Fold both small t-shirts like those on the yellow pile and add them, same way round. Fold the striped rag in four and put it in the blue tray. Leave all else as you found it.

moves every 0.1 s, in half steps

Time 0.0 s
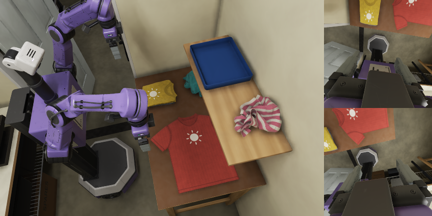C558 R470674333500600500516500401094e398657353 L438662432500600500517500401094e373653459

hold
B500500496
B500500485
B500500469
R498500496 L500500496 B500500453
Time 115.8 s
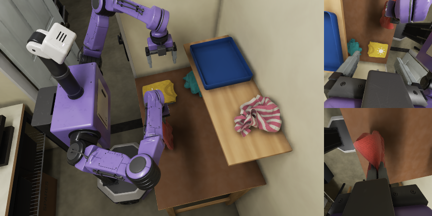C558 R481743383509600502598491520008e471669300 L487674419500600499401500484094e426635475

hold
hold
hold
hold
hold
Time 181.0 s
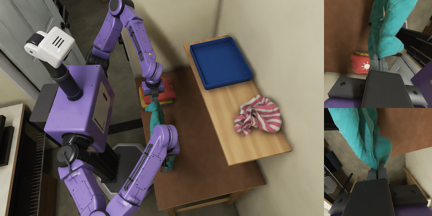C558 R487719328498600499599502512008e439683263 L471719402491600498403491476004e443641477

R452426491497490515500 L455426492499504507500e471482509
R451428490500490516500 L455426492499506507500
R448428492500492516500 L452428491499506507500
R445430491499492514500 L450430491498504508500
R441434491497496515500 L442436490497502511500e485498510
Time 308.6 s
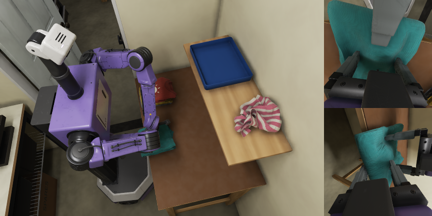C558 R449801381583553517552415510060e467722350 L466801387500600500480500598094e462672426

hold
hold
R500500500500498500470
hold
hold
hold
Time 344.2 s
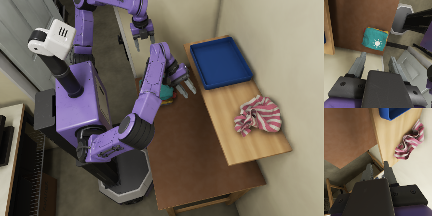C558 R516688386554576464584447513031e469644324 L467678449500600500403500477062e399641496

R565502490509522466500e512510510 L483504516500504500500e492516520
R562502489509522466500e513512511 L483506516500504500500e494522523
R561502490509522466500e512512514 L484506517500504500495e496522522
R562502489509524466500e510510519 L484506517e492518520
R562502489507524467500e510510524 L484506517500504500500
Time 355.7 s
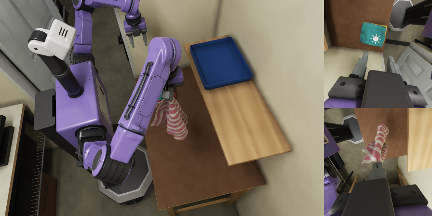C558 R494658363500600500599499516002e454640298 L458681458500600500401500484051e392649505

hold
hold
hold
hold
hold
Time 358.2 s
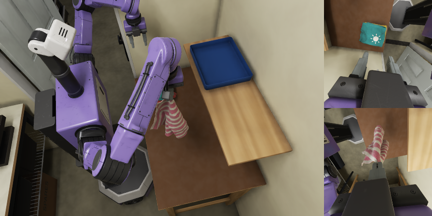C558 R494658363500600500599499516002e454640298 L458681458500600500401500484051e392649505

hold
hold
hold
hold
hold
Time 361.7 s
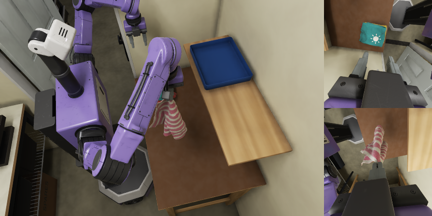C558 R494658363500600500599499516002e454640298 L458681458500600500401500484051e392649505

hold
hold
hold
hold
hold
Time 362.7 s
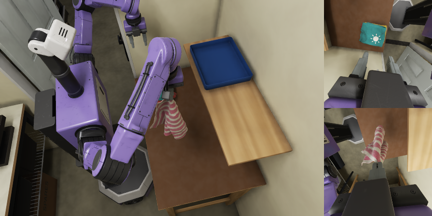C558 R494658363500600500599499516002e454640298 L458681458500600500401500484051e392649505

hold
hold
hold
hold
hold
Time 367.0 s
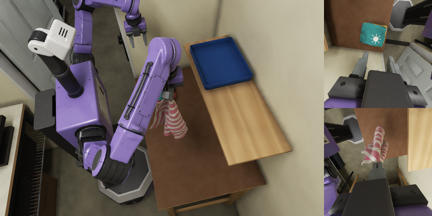C558 R494658363501600500599499515002e454640298 L458681457500600500401500484051e393649505

R502500495501516502500 L518498474
R503500494501522502500 L523496467500502500500
R501498493501526502500 L526498464
R501498493500526500500 L527498461
R501498493500526500500 L527498461
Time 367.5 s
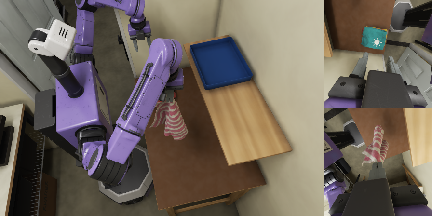C558 R494658361500600501600500497002e452639298 L464680450500600500401500485051e398645500

R502500495500526500500 L527496461
R502500495500528500500 L526496464500502500500
R502500492498528501500e495496498 L526498464500502500495
R502500492498526501500 L528498463
R502498492500526500500 L527498461
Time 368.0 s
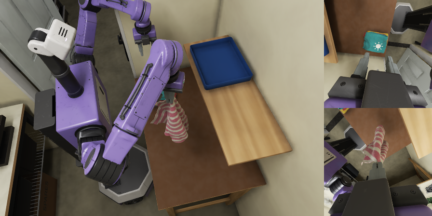C558 R495658360500600500597500477002e450638298 L470680441499600500401499485046e405641494

R503500494500526500500 L527496461499502498500e534494475
R501498493500526500500 L525496462
R501500493500526500500 L526498464
R502498495500528500500 L528498463
R503500494500528500500 L528498463
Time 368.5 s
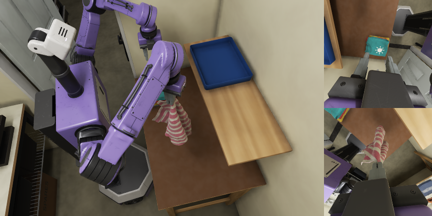C558 R495658358500600500590500457002e448637297 L476679433500600500401500486046e413639487

R502498492500528500500 L527496461500502500500
R502500492500526500500 L528496463
R501500493500526500500 L525498462
R502500495500526500500 L526500464497502499500
R502498495500526500500 L528502467493502499495
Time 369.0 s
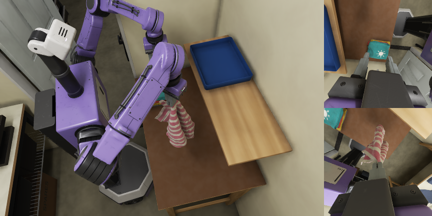C558 R496658357500600500579500439002e445635298 L482678424500600500401500488045e419638479

R502498495500526500500e496498500 L528506472490504498500
R502498495500526500500e501504497 L528508476486504499500
R502500495500526500500e506508494 L528510476485504497500
R503500494500528500500 L531510477485504497500
R502500492500528500500 L530510475485504497500
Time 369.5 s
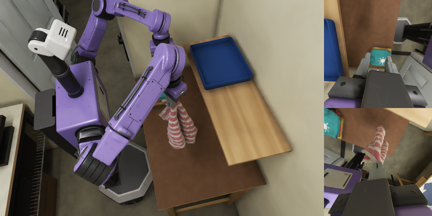C558 R496658355500600500565500424002e445635297 L489680418501599489400500491041e424641477

R502500492500526500500 L528510476484504500500e529522503
R501500493500526500500e500500496 L528510476484504500500e527524504
R502500495500526500500e506506494 L528512476484504500500
R502500495500528500500 L530512475485504497500
R503500494500526500500 L530510475485504497500
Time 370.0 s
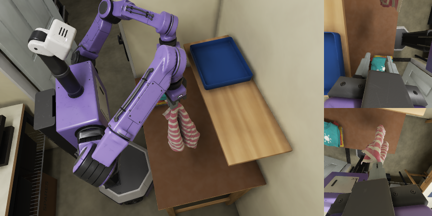C558 R497658354500600500548500412002e445635297 L495683413501597477400500494041e430646477

R501498493500526500500e494496501 L527508474486504499500
R501498493500526500500e499500498 L525508475486504499496
R501498493500528500500 L528510476484504500500
R503500494500526500500e504504495 L530510475483504498500
R503500494500526500500e506506494 L530510475483504498500
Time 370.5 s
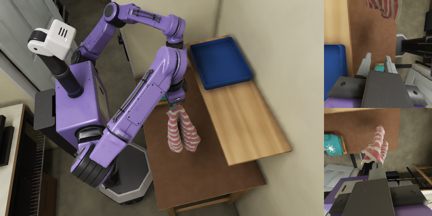C558 R497658352500600500531500405002e444635296 L501685408501594467400500497037e435650476

R503500494500526500500 L528510476485504497500
R502500495500526500500 L521512475483504498500
R500500496500524500500 L514512475478504498500
R500500496500522500500e497500499 L504514473476502497500
R500500496500522500500 L500516475474502498500
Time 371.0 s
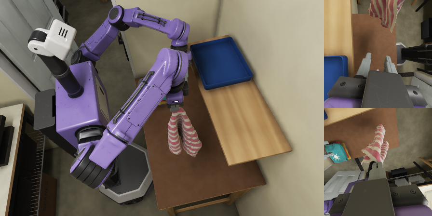C558 R498658351500600500510500401002e443635296 L505688401501588452400502500037e439655477

R502500495500520500500e504504495 L498518474474502498500
R502498495500520500500 L499518473474502498500
R502500495500520500500e503502496 L499516473474502498500
R500500496500520500500 L499516473474502498500
R500500496500520500500 L498514474472502499500
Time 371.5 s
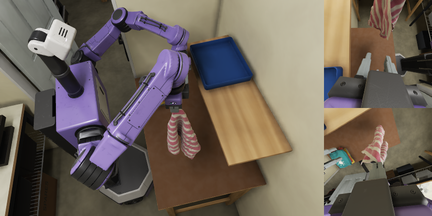C558 R498658350500600500494500400002e443636295 L505692395502576435400503501037e440662482

R501498497500520500500 L498514474471502497500
R501498497500520500500e496498502 L498516474473502496500
R503500496500522500500 L498516474474502498500
R502500495500522500500e501502497 L499516473474502498500
R501500493500522500500 L499516473472502499500
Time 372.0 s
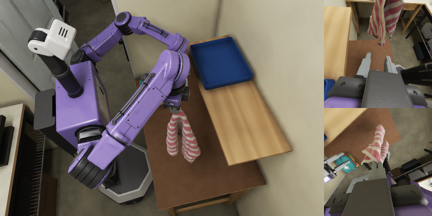C558 R499658349500600500478500402002e442635295 L505695389502561421400505502037e441671487

R502500495500520500500e503502496 L499514473474502498500
R502500495500520500500 L497514477474502498497
R501500497500516500500e504502498 L497512481478502498500e507548510
R501500497500512500500 L499510485483502498500
L500506491490502498500
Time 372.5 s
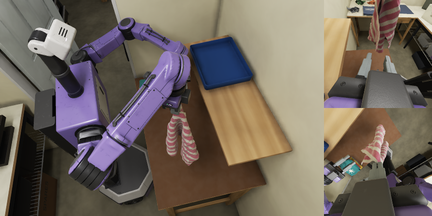C558 R499658348500600500466500406002e442635295 L505698384501547412400507503034e442681489

hold
R499498498500502500500
hold
R498498501
hold
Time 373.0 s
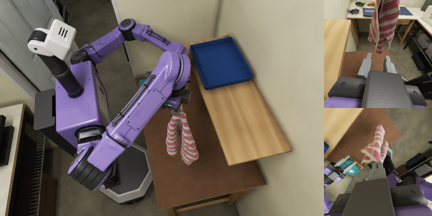C558 R499658348500600500465500406002e442635295 L505698384501546411400507503034e443682490

hold
hold
hold
hold
hold
hold
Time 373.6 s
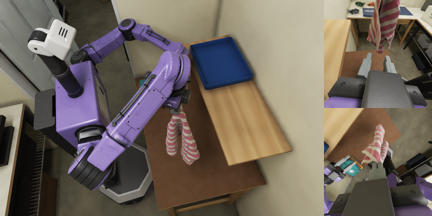C558 R499658348500600500465500406002e442635295 L505698384501546411400507503034e443682490

hold
hold
hold
hold
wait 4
L500504491
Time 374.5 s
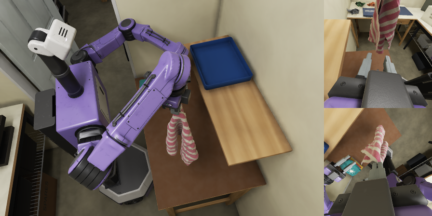C558 R499658348500600500465500406002e442635295 L505698384501546411400507503034e443682490

L500508484
L501514472
L502518465
L502520458
L502522456
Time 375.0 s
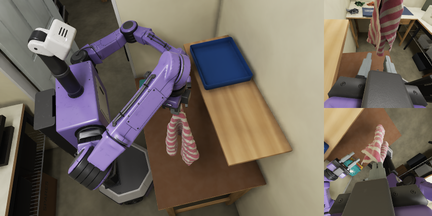C558 R499658348500600500465500406002e442635295 L505702377501546411400507503034e445683486

L502520458
L502522458
L502520458498498501500
L501520459498498501497
L502516465
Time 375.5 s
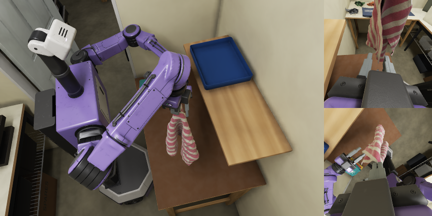C558 R499658348500600500465500406002e442635295 L506707367501545411400507502031e449684480

L502514474
L501508486
hold
hold
hold
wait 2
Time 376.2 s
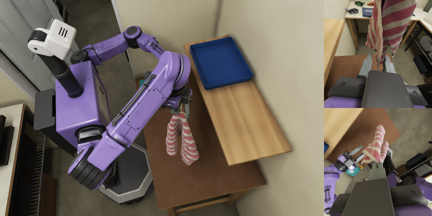C558 R499658348500600500465500406002e442635295 L506708365501545411400507502031e450685477

L500500500500500500483
hold
hold
hold
L498500501500500500486
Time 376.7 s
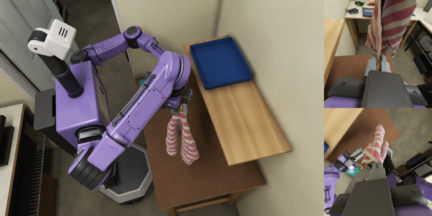C558 R499658348500600500465500406002e442635295 L506708365501545411400507502014e450685477

hold
hold
hold
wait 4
R501502497500494500500 L499496503503500501500
R503506496502488499500 L499494507507500501500
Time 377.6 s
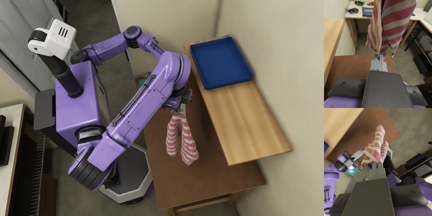C558 R499658348500600500467500406002e442635295 L506708365501546411400507502002e450684477

R505512493505478497500 L499488512510498502500
R507514492507472496500e520530469 L500486513512496501500
R508516489507468496500 L500484516514496501500
R508516489507468496500 L500484518514496501500
R508518489507468496500 L499484519515498503500
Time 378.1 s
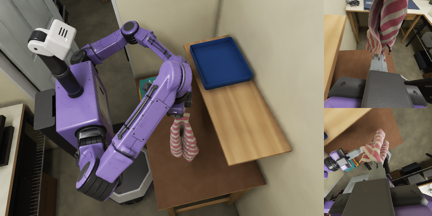C558 R501662346502600506489506401002e446641289 L506705369503554416400506500002e448677477

R508516489507468496500 L499484519515498503500
R506516490508466498500 L499484519515498503500
R506516490508466498500 L500484516514496501500
R508516489507466496500 L500484518514496501500
R508516489507468496500e516534478 L499484519514496501500
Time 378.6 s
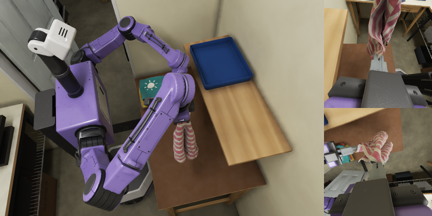C558 R502665343502599511512511401002e449648283 L506702372503563422400504499002e446670477

R506516490507468496500 L499484519515496503500
R506516490507468496500 L499484519515496503500
R506516490507466496500 L499484519515498503500
R508516489508466498500 L499484519514498501500
R506516490508466498500 L499484519513496502500
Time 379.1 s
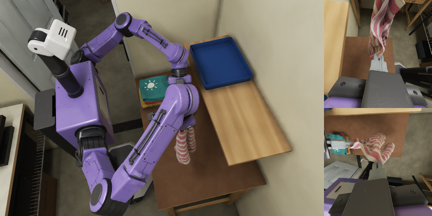C558 R504669341500598518540517410002e451655279 L505698377504572431400502496002e444664475

R506516490507468496500 L499484519513496502500
R506516490507468496500 L499482519515496503500e494482489
R506516490507468496500 L499482519515498503500
R506516490507466496500 L499482519515496503500
R507516492507466496500 L500484518515496503500
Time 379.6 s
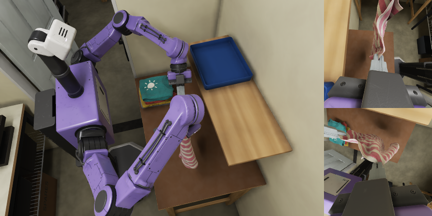C558 R505673338498597523562520424002e453660276 L505694381504579439400501494002e443659473

R505522497509468495500 L500484516514496501500
R504528507511472492500 L499482514514498501500
R502536517515472490500 L498482513514498501500
R502540521517474489500 L497482511515498503500
R503542523518474488500 L498482510515496503500
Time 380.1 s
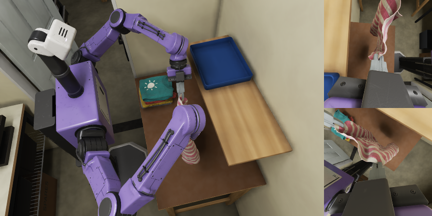C558 R506680341498595533578522442002e454667273 L505690384504586449400500492002e441654469

R502542524518474488500 L498482510514496501500
R502542526518472486500 L498482510514496501500
R501542527518474486500 L498482513514498501500
R501542527518474486500 L498482513514498501500
R500542525518474488500 L499482512514498501500
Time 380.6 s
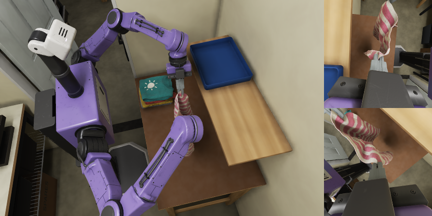C558 R507690347499589545591520462002e453676269 L505686387504591459401500490002e440650464

R502540524517474489500 L498482510514496501500
R502540524517474489500 L498482510515496503500
R502540524518474486500 L498480510514496501500
R500542525518474486500 L499482512514498501500
R500542525518474486500 L498480513514498501500
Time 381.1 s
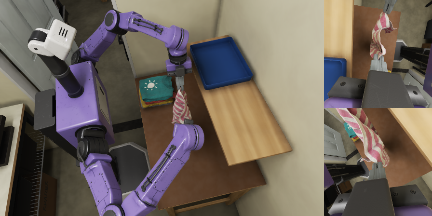C558 R507699352497583556598514484002e451681267 L505682389504595470401500487002e439647458

R500542525518474488500 L497482511515498503500
R500540525518472488500 L497480511515496503500
R499540523518472488500 L498482510514496501500
R499542523516474487500 L499480512514496501500
R499540523516476487500 L498482510514498501500
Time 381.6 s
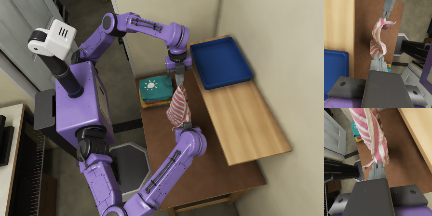C558 R507708357492575565600506504002e451685266 L504678391503598480401500485002e438645452

R500534521514478488500 L498484510513498502500
R500526516511484492500 L499488507510498502500
R499516507507490496500
L499496503
hold
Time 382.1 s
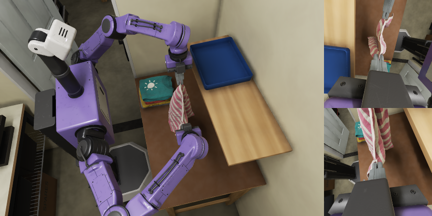C558 R507713360489570570599500516002e451686266 L504676393502599487401500484002e438645447

R498500501
hold
hold
hold
hold
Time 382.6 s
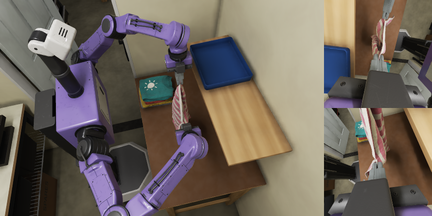C558 R507713360489570570599500516002e451686266 L504676393502599486401500484002e438645448

hold
R499504507
R497506515
R494512528e513502507
R495514532499500498515
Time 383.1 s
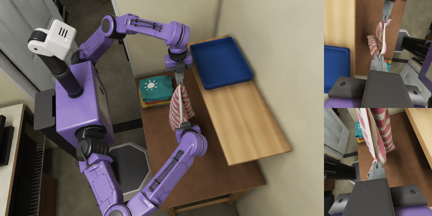C558 R506714363488571570599500516005e452686267 L504675393502599486401500484002e438645448

R495514530
R495508521500500500514
R497500504
R501492488
R504486473503500501500
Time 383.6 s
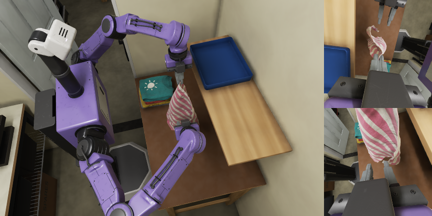C558 R506716366488571570599500516031e454686268 L504675393502599486401500484002e438645447

R504482466504500500500
R504482461507500501500
R504482461
R503486462505500502500
R502492465505500502500
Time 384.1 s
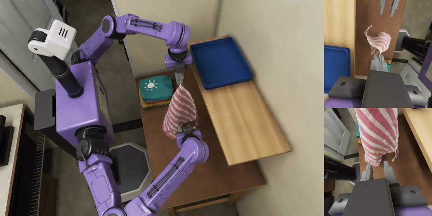C558 R507712357488568573599500516031e449688265 L504675393502599486401500484002e438645447

R501508468508500502500
R499520469510500502500
R497528470512500501500
R496528471512500501500
R496528471511500503500
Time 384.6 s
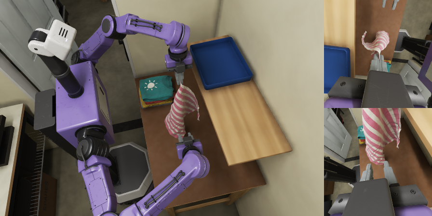C558 R507716350488561578599500516031e444692262 L504675393502599486401500484002e438645447

R496528471511500503500
R498528471510500502500
R497528472512500501503
R498524476510500502500
R497518481
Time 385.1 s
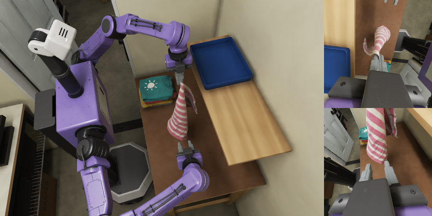C558 R506722343487554583599500516034e439696260 L504675393502599486401500484002e438645447

R499510489503498501500
hold
hold
hold
hold
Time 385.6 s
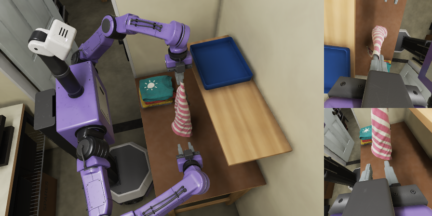C558 R506723343486554583599500517034e438696260 L504675393502599486401500484002e438645447

hold
hold
hold
hold
hold
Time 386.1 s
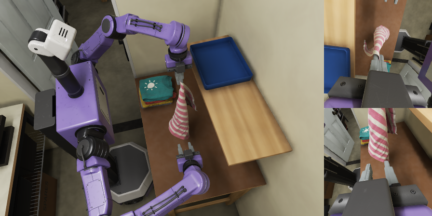C558 R506723343486554583599500517034e438696260 L504675393502599486401500484002e438645447

hold
hold
hold
hold
hold
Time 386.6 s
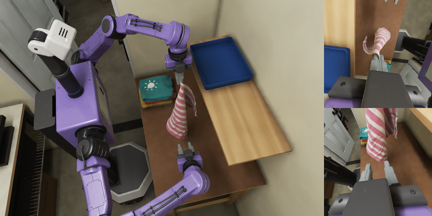C558 R506723343486554583599500517034e438696260 L504675393502599486401500484002e438645447

hold
hold
hold
hold
hold
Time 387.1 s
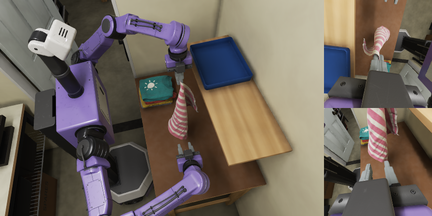C558 R506723343486554583599500517034e438696260 L504675393502599486401500484002e438645447

hold
hold
hold
hold
hold
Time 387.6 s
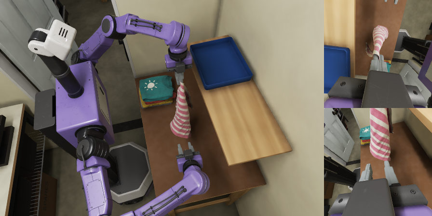C558 R506723343486554583599500517034e438696260 L504675393502599486401500484002e438645447

hold
hold
hold
hold
hold
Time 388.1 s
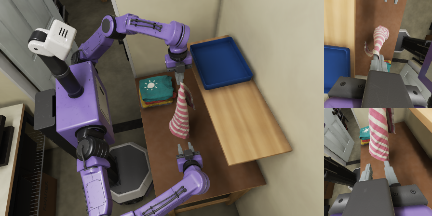C558 R506723343486554583599500517034e438696260 L504675393502599486401500484002e438645447

hold
hold
hold
hold
hold
